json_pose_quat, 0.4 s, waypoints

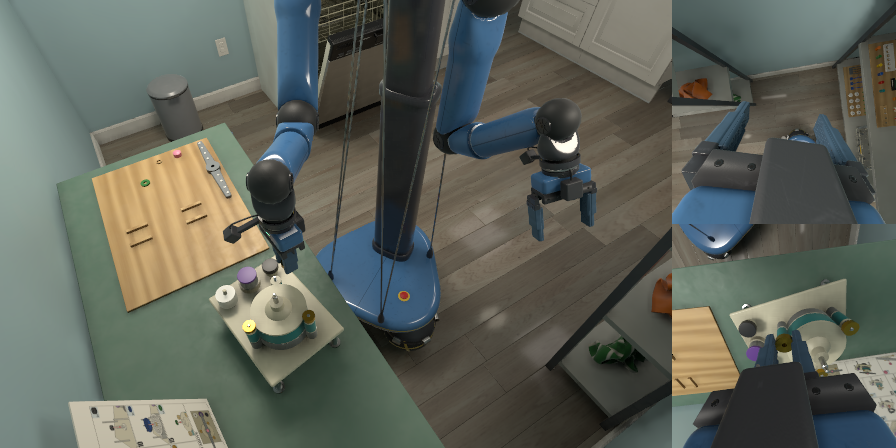R 578 27 204, 4 2 -100, 44 90 4, 23. L 256 493 238, 24 40 -88, 66 -73 -15, 94. Base. Camera 943 384 930, -53 -34 -78, -50 87 -4
{"right": {"position": [0.578, 0.027, 0.204], "rotation": [0.016, 0.224, 0.974, 0.015], "gripper": 0.023}, "left": {"position": [0.256, 0.493, 0.238], "rotation": [0.152, -0.912, -0.332, -0.189], "gripper": 0.094}, "base": [0.000, 0.000, 0.000]}

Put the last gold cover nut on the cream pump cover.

{"right": {"position": [0.576, 0.030, 0.205], "rotation": [0.018, 0.224, 0.974, 0.013], "gripper": 0.013}, "left": {"position": [0.254, 0.497, 0.237], "rotation": [0.150, -0.912, -0.333, -0.189]}, "base": [0.008, -0.017, 0.000]}
